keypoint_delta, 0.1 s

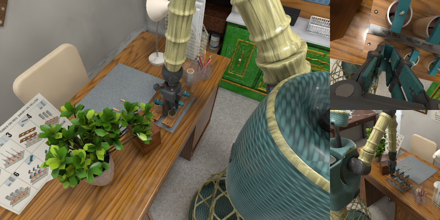R 12 807 617, 0 100 1, 51 -1 86, 15. Base. Camera 942, -2 80 59, 100 3 0

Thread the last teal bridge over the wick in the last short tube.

R501502500509500513493501487 B500500500
